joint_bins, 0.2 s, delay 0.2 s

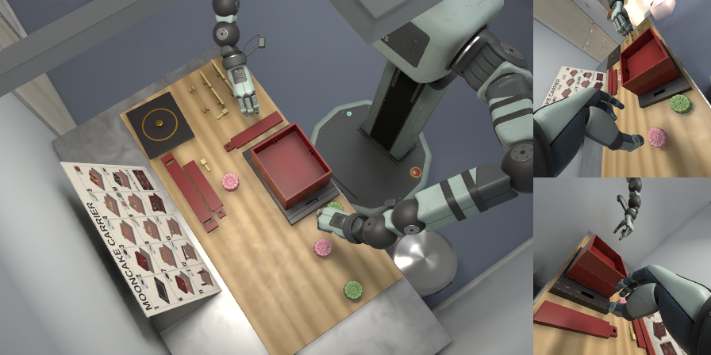R joints 101 78 54 118 11 -18 -106, 426 -191 133, 11 39 -91, 48 78 40, 20, tips 12 23 105, 18 56 105, 3 56 105, -11 56 102. L joints 127 40 32 96 14 -33 -94, 519 187 176, 0 1 -100, -28 96 1, 37, tips 12 -5 104, 13 -73 105, 5 -36 62, -8 -34 55. Torso joints 816. Base. Camera 806 310 1351, -21 -26 -94, -72 69 -3

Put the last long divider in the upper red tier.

133 141 129 137 142 149 139 64 128 128 128 128 128 128 128 128 128 128 128 128 128 128 128 128 128 128 128 115 128 128 128 128 128 128 128 128 128 128 128 128 128 128 128 128
